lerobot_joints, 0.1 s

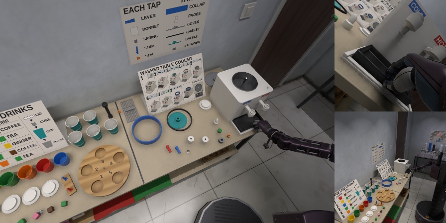R joints 82 30 -110 96 2 -37 91, 597 9 29, 42 19 -89, 75 48 46, 0, tips 13 33 104, 21 46 105, 6 45 105, -9 36 47, -18 35 43. Torso joints 551. Base. Camera 39 509 988, 53 4 -85, 11 -99 2
{"j1.pos": 81.5, "j2.pos": 29.9, "j3.pos": -110.0, "j4.pos": 95.9, "j5.pos": 1.8, "j6.pos": -36.8, "j7.pos": 90.9, "grip.pos": 0, "thumb_x.pos": 12.8, "thumb_y.pos": 32.8, "thumb_z.pos": 103.9, "index_x.pos": 21.0, "index_y.pos": 45.6, "index_z.pos": 105.0, "middle_x.pos": 6.2, "middle_y.pos": 45.5, "middle_z.pos": 105.1, "ring_x.pos": -8.8, "ring_y.pos": 36.1, "ring_z.pos": 46.8, "little_x.pos": -18.3, "little_y.pos": 34.7, "little_z.pos": 42.6, "t1.pos": 551.1, "forward.pos": 0.0, "left.pos": 0.0, "turn_left.pos": 0.0}

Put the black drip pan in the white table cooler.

{"j1.pos": 81.3, "j2.pos": 29.8, "j3.pos": -110.0, "j4.pos": 95.7, "j5.pos": 1.7, "j6.pos": -36.7, "j7.pos": 91.0, "grip.pos": 8, "thumb_x.pos": 12.7, "thumb_y.pos": 28.8, "thumb_z.pos": 103.9, "index_x.pos": 21.0, "index_y.pos": 49.7, "index_z.pos": 105.1, "middle_x.pos": 6.1, "middle_y.pos": 49.5, "middle_z.pos": 105.1, "ring_x.pos": -9.1, "ring_y.pos": 35.5, "ring_z.pos": 46.5, "little_x.pos": -18.0, "little_y.pos": 34.7, "little_z.pos": 42.5, "t1.pos": 551.0, "forward.pos": 0.0, "left.pos": 0.0, "turn_left.pos": 0.0}
